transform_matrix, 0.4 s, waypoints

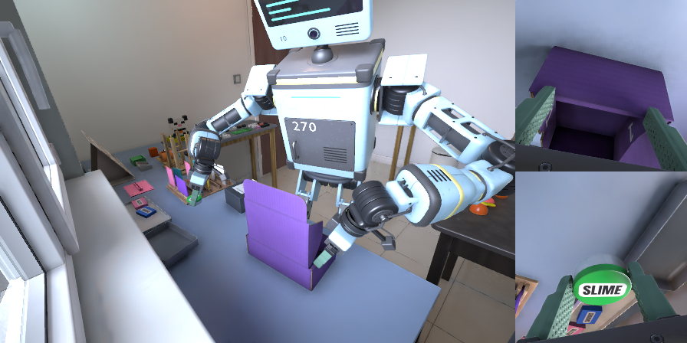R 439 -345 115, 20 -33 -92, 87 49 1, 53. L 449 155 86, -7 -44 -89, 99 -15 0, 90. Base. Camera 944 280 552, -76 -51 -41, -53 85 -7
right matrix: -0.450 0.871 0.196 0.439 0.808 0.490 -0.325 -0.345 -0.380 0.012 -0.925 0.115; gripper: 0.053
left matrix: 0.132 0.989 -0.071 0.449 0.883 -0.150 -0.444 0.155 -0.449 -0.004 -0.893 0.086; gripper: 0.090
base: 0.000 0.000 0.000

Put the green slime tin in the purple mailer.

right matrix: -0.653 0.705 0.278 0.402 0.654 0.709 -0.263 -0.253 -0.382 0.011 -0.924 0.119; gripper: 0.049
left matrix: 0.133 0.989 -0.072 0.448 0.891 -0.151 -0.429 0.156 -0.434 -0.007 -0.901 0.070
